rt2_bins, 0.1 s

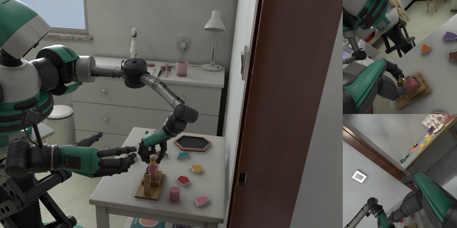R 583 -93 301, 10 99 -8, 99 -10 -5, 96, tips 15 -12 123, 21 106 124, 4 106 125, -13 107 122, -28 104 102. L 528 172 96, -1 -2 -100, 94 35 -1, 19, tips 15 -29 124, 24 -63 125, 6 -63 125, -10 -43 55, -22 -42 50. Camera 1058 -648 708, -45 79 -41, 86 51 4

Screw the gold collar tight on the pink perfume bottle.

0 128 128 128 128 128 128 0 128 128 128 128 128 128 128 128 128 128 128 128 128 128 128 128 128 128 128 128 99 243 128 128 128 128 128 128 128 128 128 128 128 128 128 128 128
